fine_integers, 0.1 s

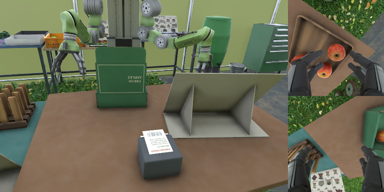R 579 -262 161, 33 -7 -94, 21 98 0, 126, tips 18 -74 146, 18 74 146, -18 74 147, -18 -74 147. L 397 531 75, 10 9 -99, -67 74 0, 67, tips 18 42 147, 18 -41 147, -18 -42 147, -18 42 147. Base. Camera 1497 42 486, -89 8 -45, 7 100 3
57941,-26166,16120,2964,27826,-511,12610,1848,-7361,14637,1842,7350,14648,-1842,7370,14660,-1842,-7389,14655,39692,53076,7470,-10808,28141,738,6705,1810,4188,14711,1842,-4117,14660,-1842,-4183,14670,-1842,4190,14676,0,0,0

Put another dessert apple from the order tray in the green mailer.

57946,-26174,16115,2963,27825,-525,12597,1847,-7433,14683,1842,7383,14636,-1842,7371,14663,-1842,-7356,14654,39693,53041,5073,-10782,28123,773,5896,1810,3875,14711,1842,-3617,14660,-1842,-3683,14670,-1842,3690,14676,2,-2,-2
